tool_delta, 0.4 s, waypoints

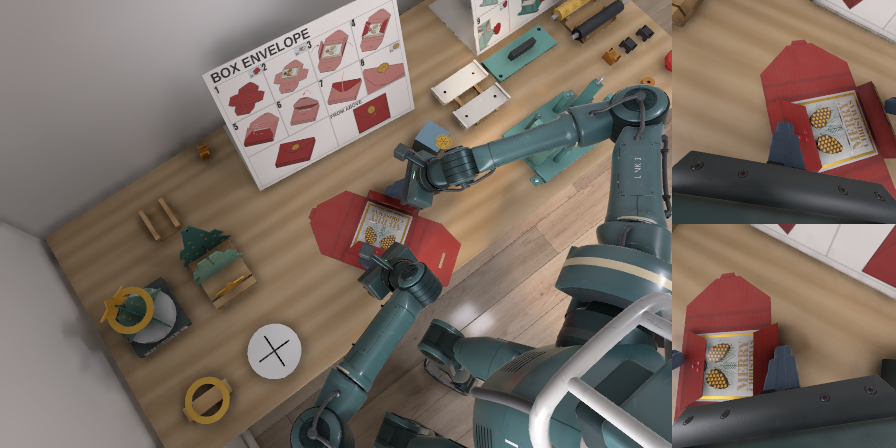R 123 1019 393, -51 86 9, 20 1 98, 0. L 62 1025 235, -40 83 39, 71 1 71, 0. Base. Camera 1871, 0 96 30, 100 0 0

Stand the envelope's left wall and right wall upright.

R503477501501500500501 L499500502500500500501 B500500500
